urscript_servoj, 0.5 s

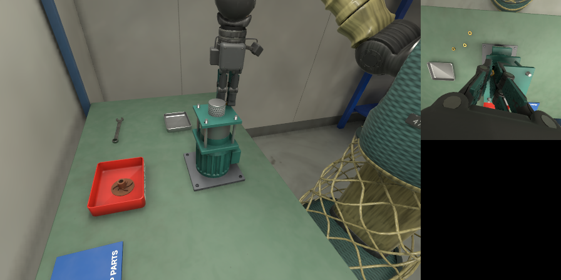R joints 150 49 30 123 -62 -66 70, 598 -290 983, 0 0 -100, 38 93 0, 8. Torso joints 549. Camera 869 151 1234, -37 -70 -61, -90 43 5
servoj([2.6249, 0.8467, 0.5153, 2.1399, -1.0851, -1.1557, 1.2191])
rq_move(237)
set_torso([0.549])

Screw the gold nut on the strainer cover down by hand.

servoj([2.7241, 0.6787, 0.3345, 2.1384, -0.9384, -0.9990, 2.2303])
rq_move(255)
set_torso([0.548])
